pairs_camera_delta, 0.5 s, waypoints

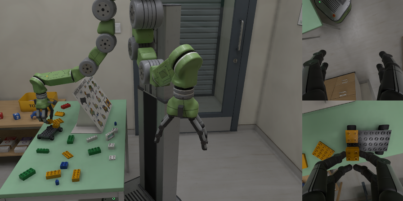R -639 119 1526, 1 92 40, -16 39 -90, 27, tips 18 -21 147, 18 22 146, -18 9 142, -18 -9 142. L 95 124 789, 0 92 39, 96 10 -25, 126, tips 18 74 147, 18 -74 147, -18 -74 147, -18 74 147. Base. Camera 1507, 0 -92 -40

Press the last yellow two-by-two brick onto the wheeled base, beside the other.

R: position x=-1 y=+14 z=+7 rotation rx=+0.1 ry=+0.8 rz=+0.6 grip=-15 thumb thumb_x=+1 thumb_y=+10 thumb_z=-4 index index_x=+0 index_y=-14 index_z=-4 middle middle_x=+0 middle_y=-1 middle_z=+0 ring ring_x=+0 ring_y=+1 ring_z=+0 | L: position x=+0 y=+0 z=+0 | base forward=+0 left=+0 turn_left=+0.0
